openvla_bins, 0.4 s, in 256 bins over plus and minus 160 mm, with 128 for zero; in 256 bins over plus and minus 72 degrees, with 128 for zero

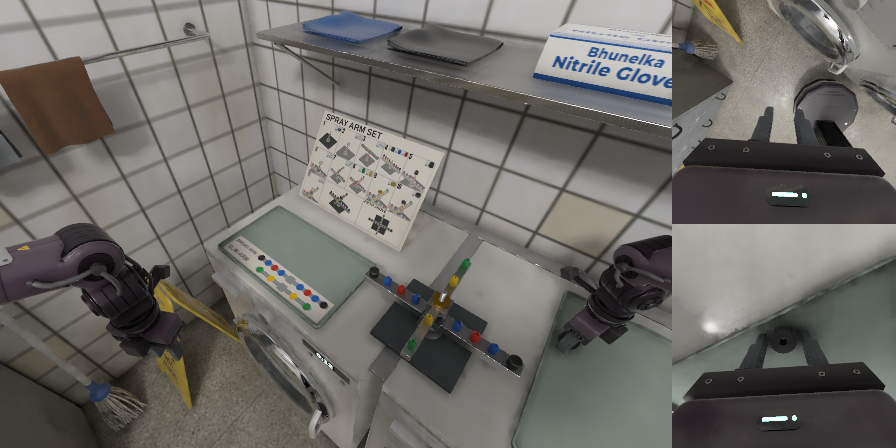R 527 262 683, 0 73 69, 88 -33 35, 49. L -332 253 604, 1 74 68, 99 10 -12, 30. Base. Camera 677, 0 -73 -69

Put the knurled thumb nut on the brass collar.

127 128 129 128 128 128 1 128 128 128 128 128 128 69 128 128 128
